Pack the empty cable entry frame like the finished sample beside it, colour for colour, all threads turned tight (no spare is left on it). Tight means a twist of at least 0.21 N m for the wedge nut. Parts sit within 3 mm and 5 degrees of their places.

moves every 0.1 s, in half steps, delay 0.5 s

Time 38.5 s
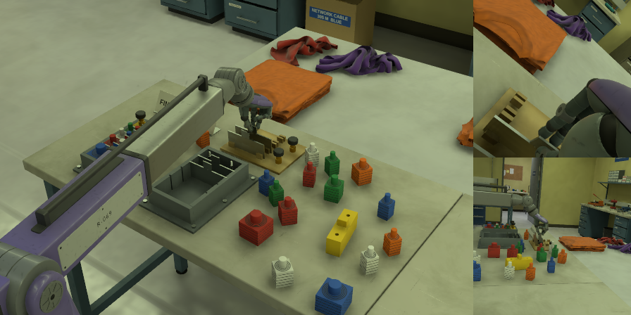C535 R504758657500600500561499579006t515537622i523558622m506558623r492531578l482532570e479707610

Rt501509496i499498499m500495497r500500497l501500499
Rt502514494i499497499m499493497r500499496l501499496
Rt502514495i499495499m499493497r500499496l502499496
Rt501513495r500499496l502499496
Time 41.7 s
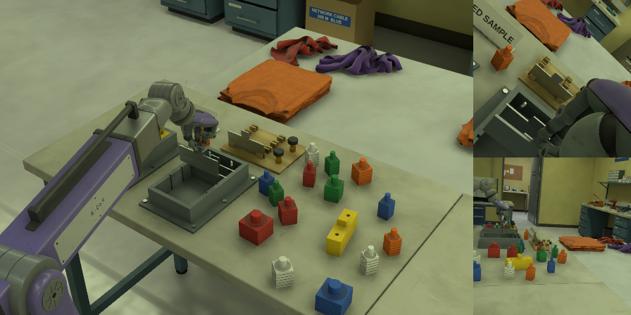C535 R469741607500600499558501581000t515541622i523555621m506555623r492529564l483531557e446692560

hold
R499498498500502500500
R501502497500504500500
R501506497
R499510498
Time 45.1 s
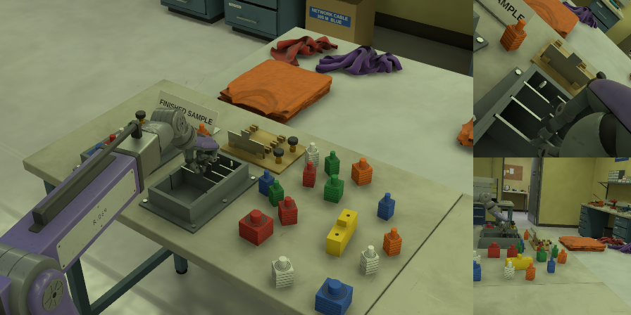C535 R469758607499600499559501580000t515541622i523555621m505554623r492529564l483531556e446706560

Rt500501500i500499500m501500500r500499500
Rt500499500i500501500m500501500r500499500
R501500497r500501500
Rt500499500i500501500m499501500r500501500
Ri500502500m500501500
Rt500495500i501505501m500505500l500500501
Rt500493499i501509501m500507500r499501506l499500502
Ri500509501m500506500r499501507l499500508
Rt500497500m501503500r499500504l500499508
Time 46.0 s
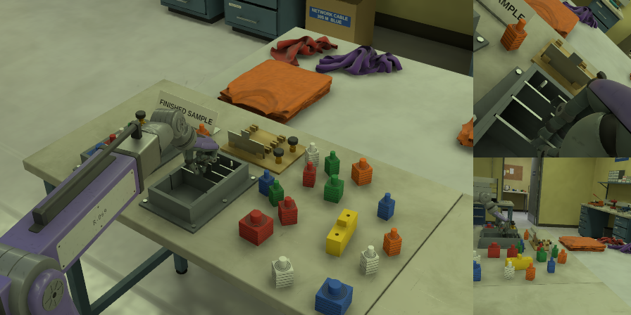C535 R469758607499600499560501580002t515539622i523556621m506555623r493528565l483531556e445707560

Rr499501508l500501509
Ri500500501l500502507
Rr500502504
Ri500498500r500501502
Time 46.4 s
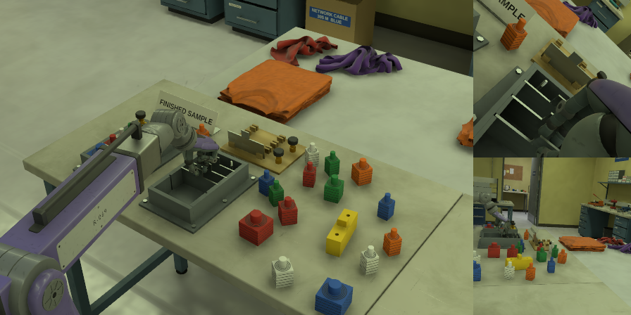C535 R469758607499600499560501580010t515535622i524561622m506560623r492529566l483531557e446707560

Ri500498500l500500502
R499494498i500497500
R499482498
R503466501
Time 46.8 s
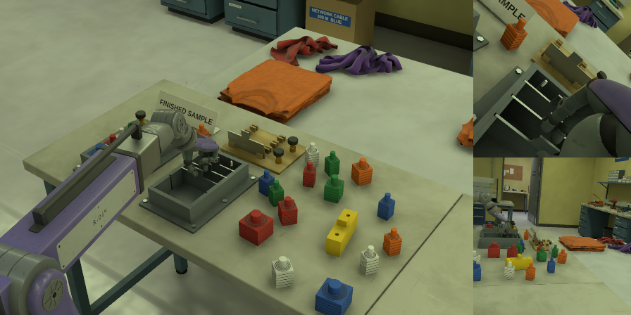C535 R469758607499600499560501580018t514532622i524567623m506563623r491530576l482531567e446707560

R515456520
R531454543
R548468569
R558486582
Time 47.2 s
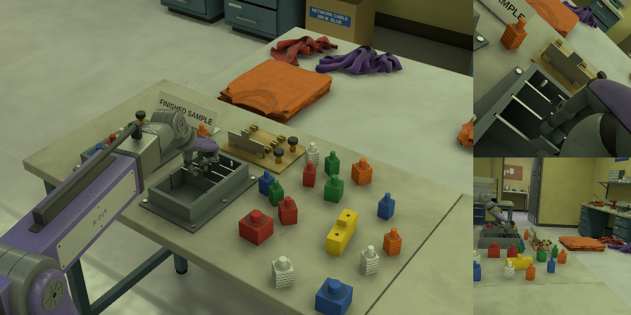C535 R469758607499600499560501580016t514532622i524564623m506563623r491531578l482532570e445707560

R564496590502502499500
R561498589
R562498591
R561498589
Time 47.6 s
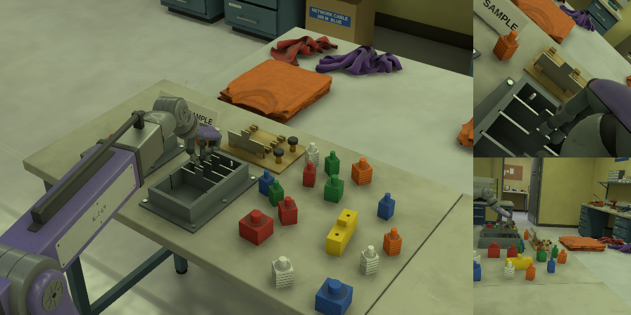C535 R472750611500600499560501580016t514532622i524563623m506563623r491531578l482532570e448700564

R559498584504500498500
R554500577
R538510554
R520520526502502499500
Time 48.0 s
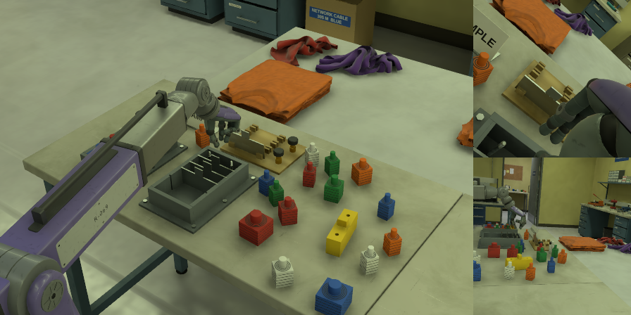C535 R484749629499600499560502580016t514532622i524563623m506563623r491531578l482532570e460699582

R507516506
hold
hold
hold
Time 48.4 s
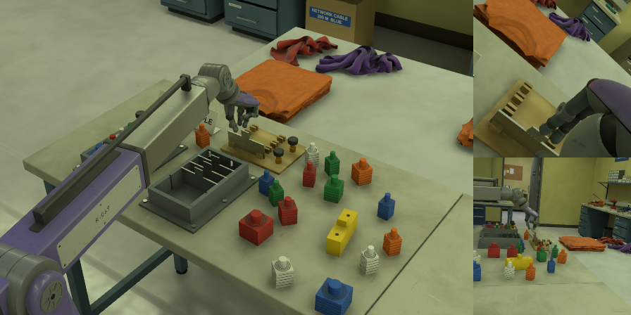C535 R496749647500600499560501580016t514532622i524563623m506563623r491531578l482532570e472699600

hold
R499508498
R499518498
R499524498
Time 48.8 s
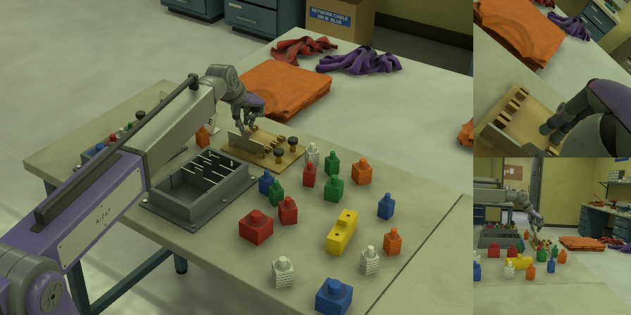C535 R499752651500600500561500579016t515532622i524563623m506563623r491531578l482532570e474702603

R499522498
R498516496
hold
hold
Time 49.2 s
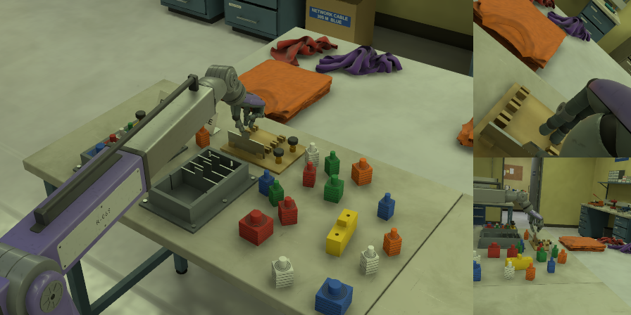C535 R499753651500600500561500579016t515532622i524563623m506563623r491531578l482532570e474702603

hold
hold
Rt500502500i500497500m500498500
Rt500505500i500494499m500495500
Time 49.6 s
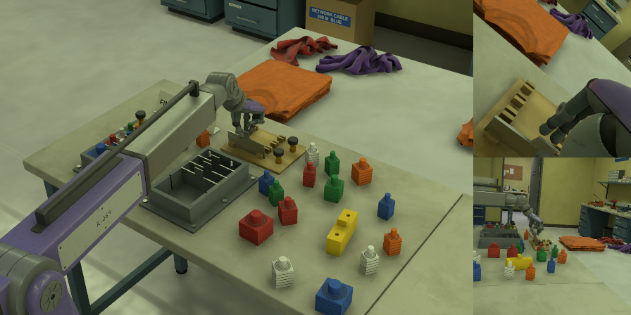C535 R499758651500600500561500579016t515532622i524563623m506563623r491531578l482532570e474707603

Rm500495500
Rt500505500i500495499m500495500
Rt500505500i500495499m500495500
Rt500505500i500495499m500495500
Rt500505500m500495500
Rt501504498i499499500m500499499r500500499
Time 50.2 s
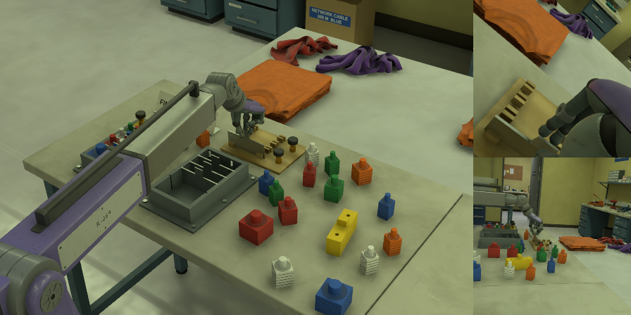C535 R499758651500600500561500579009t515535622i524559622m507560623r491531578l482532570e474707603

Rt501509496i499497499m499497498r500499497l501500498
Rt502513493i498495498m499495496r500499496l502499496
Rt502512495r500499496
Ri499494498m500493497r500499496l502499496
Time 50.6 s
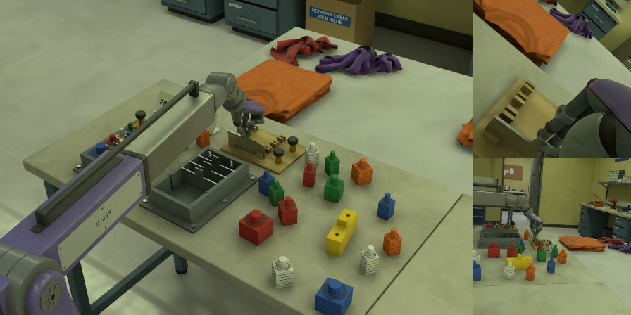C535 R499758651500600500561500579001t515539623i524554621m507554623r491531578l482532570e474707603

R501488497r500499496l501499496
R501474497r500499496l501499496
R498450494500498500500t501512495m499494497r500499496l501499496
R494426490r500499496l501500497
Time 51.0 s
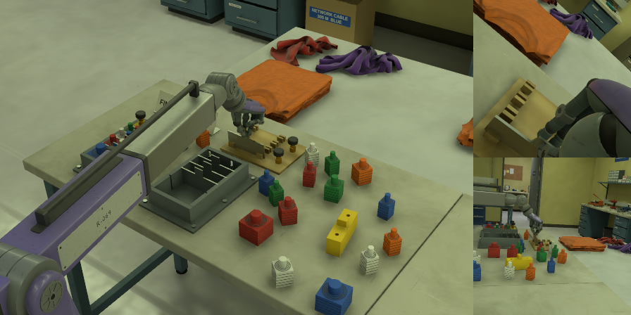C535 R499758651500600500561500579000t515540622i523554621m506554623r491531576l483531567e474707603

R483416475
R467424451r500499496l500501498
R453444429500498500500
R443468415r500500496
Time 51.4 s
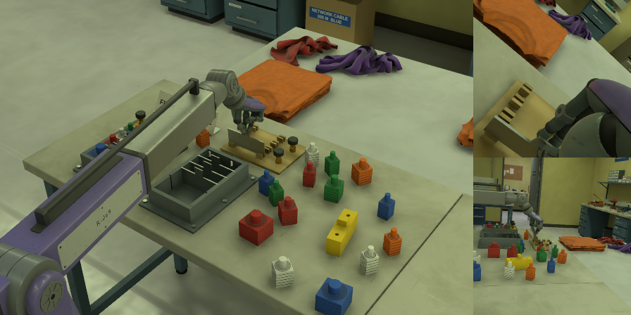C535 R499755651500600500561500579000t515540622i524554621m507554623r492529572l484530562e474705603

R438488409498498501500r500500496l500501499
R438498409
R438498409
R439498411
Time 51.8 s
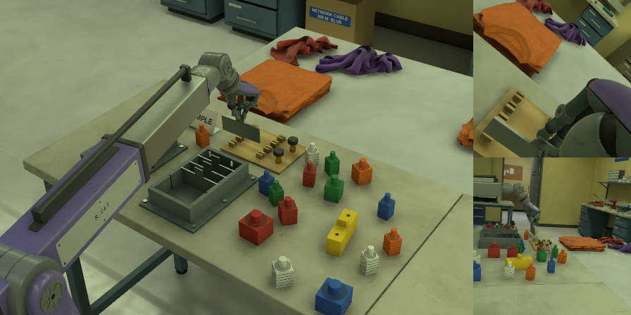C535 R494740644500600500560500580000t515540622i524554621m507554623r492528568l484530559e471693598

R438498409498498501500
R440498408
R441502410
R444510419499498503500
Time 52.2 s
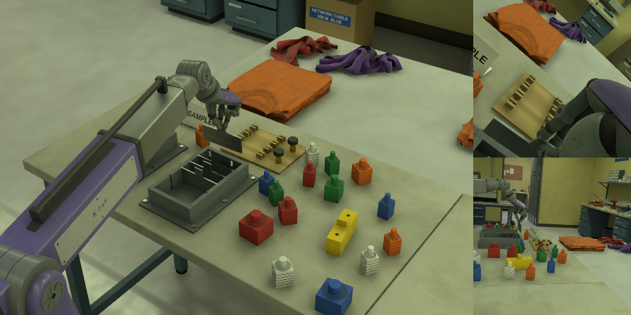C535 R482737626500600500559500581000t515540622i524554621m507554623r492528565l483531557e459690581

R457522438
R479530465
R494526485
R500512496
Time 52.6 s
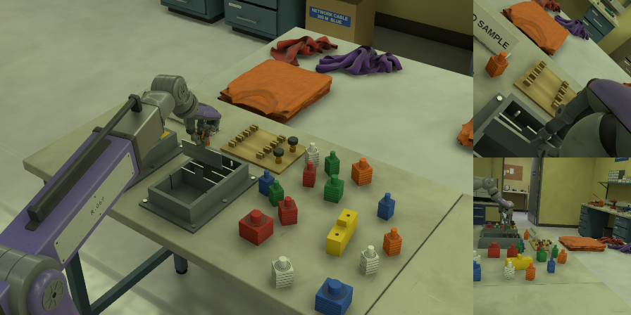C535 R469737608500600500558500581000t515540622i524554621m507554623r492528565l483531557e448690563

hold
hold
hold
R499500498500502500500
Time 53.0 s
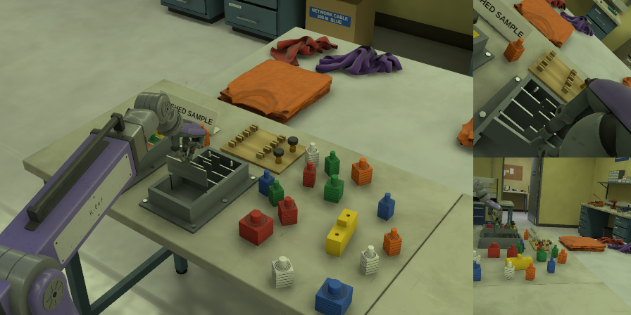C535 R462742598499600499558501582000t515540622i524554621m507554623r492528565l483531557e440694550

R500502500498506501500
R502504499499508503500
R502504499
R501502497501504502500
